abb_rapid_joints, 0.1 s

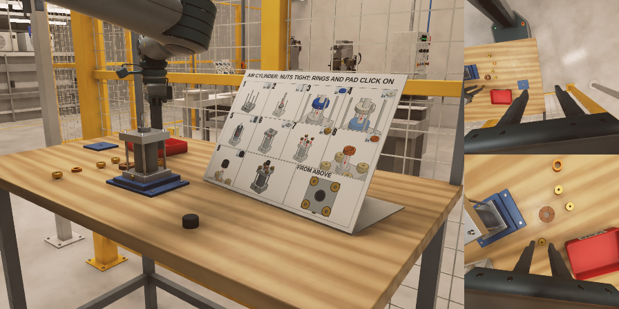R joints 71 28 -86 93 -107 86 -79, 612 -124 905, -1 0 -100, 58 81 -1, 36. L joints 118 57 -93 98 -72 107 -136, 561 384 1295, -1 -1 -100, -1 100 -1, 70. Torso joints 814. Base. Camera -100 -953 1140, 76 60 -24, 62 -79 -1
T_ROB_R: MoveAbsJ [70.8,28.5,-86.3,93.5,-106.8,85.8,-79.3], vmax, fine, tool0;
T_ROB_R: g_MoveTo 35.5;
T_ROB_L: MoveAbsJ [117.6,56.9,-93.4,98.1,-71.7,107.0,-136.0], vmax, fine, tool0;
T_ROB_L: g_MoveTo 70.2;
Set_torso [813.9];
Set_base [0.0,0.0,0.0];

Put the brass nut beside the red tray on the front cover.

T_ROB_R: MoveAbsJ [69.6,27.9,-88.1,92.1,-108.6,83.3,-87.4], vmax, fine, tool0;
Set_base [0.2,0.1,0.0];
